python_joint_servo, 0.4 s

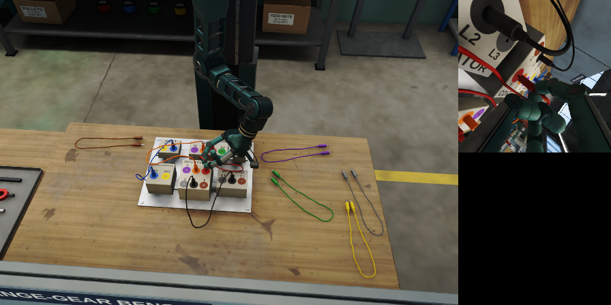R joints -43 -14 112 -24 -100 97, 333 0 957, 49 -75 -45, 23 -39 89, 16, tips 0 29 106, 8 5 150, -8 5 150. Torso joints 829. Base. Camera 1019 159 1866, -63 -8 -77, -13 99 0
arm.servo_j([-0.748, -0.248, 1.952, -0.410, -1.749, 1.693])
arm.gripper.move(0.016)
arm.move_thumb(0.000, 0.029, 0.106)
arm.move_index(0.008, 0.005, 0.150)
arm.move_middle(-0.008, 0.005, 0.150)
torso.move(0.829)
base.move(0.000, 0.000, 0.000)

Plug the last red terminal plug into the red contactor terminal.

arm.servo_j([-0.741, -0.244, 1.894, -0.406, -1.696, 1.708])
arm.move_index(-0.008, -0.005, 0.137)
arm.move_middle(0.008, -0.005, 0.137)
